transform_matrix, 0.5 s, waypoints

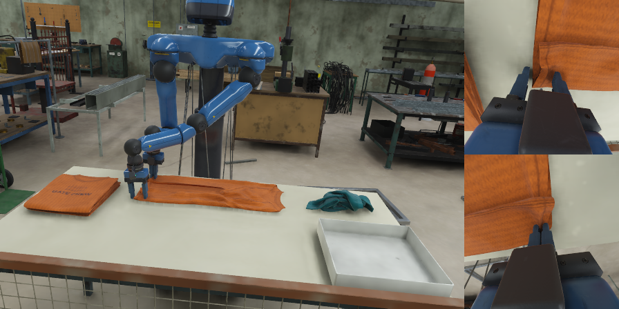R 283 -219 20, 0 0 -100, 0 -100 0, 6. L 489 -224 15, 1 9 -100, 0 100 9, 48. Base. Camera 1822 242 736, -94 -5 -35, -7 100 6
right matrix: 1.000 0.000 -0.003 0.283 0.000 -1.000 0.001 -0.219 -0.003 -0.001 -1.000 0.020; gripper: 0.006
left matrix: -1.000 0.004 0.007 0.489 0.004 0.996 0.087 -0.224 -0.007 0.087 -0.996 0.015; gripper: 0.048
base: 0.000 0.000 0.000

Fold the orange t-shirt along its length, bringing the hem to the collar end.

right matrix: 1.000 0.000 -0.004 0.284 0.000 -1.000 0.002 -0.219 -0.004 -0.002 -1.000 0.020; gripper: 0.004
left matrix: -1.000 0.003 0.007 0.489 0.004 0.995 0.097 -0.222 -0.007 0.097 -0.995 0.013; gripper: 0.037
